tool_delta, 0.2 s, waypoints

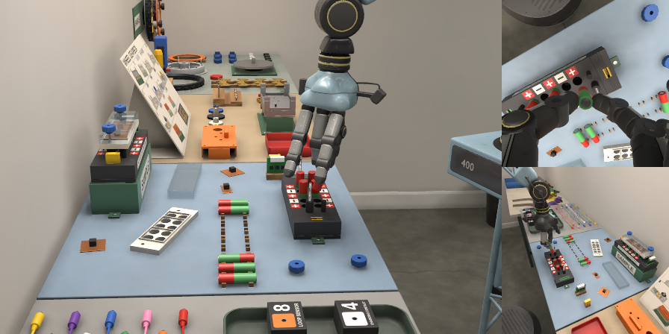R 148 414 1154, -5 100 -5, -46 -6 -89, 14, tips 0 -20 176, 30 104 172, 0 18 178, -30 106 171. Camera 558, 0 35 94, 100 0 0

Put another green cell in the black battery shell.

R454461494496512571487t500505498i500492504m500492497r500502499
